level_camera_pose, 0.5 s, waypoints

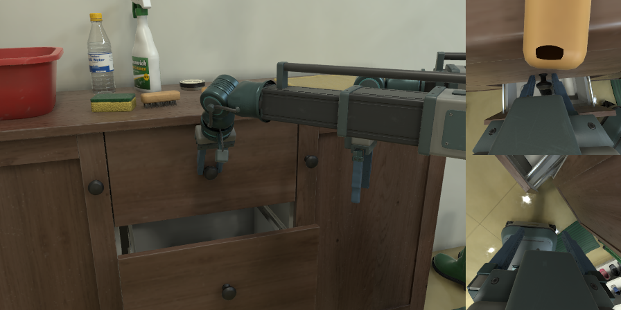R 285 410 934, 0 100 0, 48 0 88, 80. L -60 369 980, -15 83 54, 96 0 27, 34. Camera 1038, -1 33 95, 100 2 0
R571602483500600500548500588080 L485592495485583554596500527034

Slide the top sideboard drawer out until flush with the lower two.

R571602484500600500548500588080 L491592473485583554596500527023
